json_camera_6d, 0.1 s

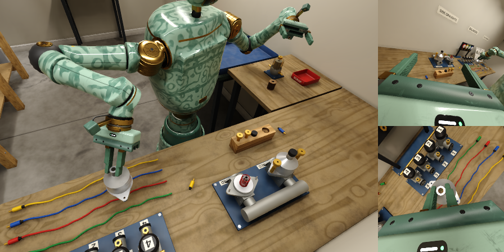R -209 121 553, -19 96 21, -96 -23 17, 21. L 472 -380 867, -11 78 -62, -98 -20 -7, 110. Base. Camera 701, 3 -68 -74
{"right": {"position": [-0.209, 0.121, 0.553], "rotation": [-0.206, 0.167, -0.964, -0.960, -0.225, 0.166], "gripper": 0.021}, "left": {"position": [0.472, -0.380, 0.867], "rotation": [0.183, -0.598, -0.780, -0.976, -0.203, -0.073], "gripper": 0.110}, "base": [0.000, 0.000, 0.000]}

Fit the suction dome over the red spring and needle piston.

{"right": {"position": [-0.144, 0.115, 0.548], "rotation": [0.009, 0.195, -0.981, -0.999, -0.029, -0.015], "gripper": 0.000}, "left": {"position": [0.473, -0.380, 0.868], "rotation": [0.183, -0.598, -0.780, -0.976, -0.204, -0.073], "gripper": 0.110}, "base": [0.000, 0.000, 0.000]}
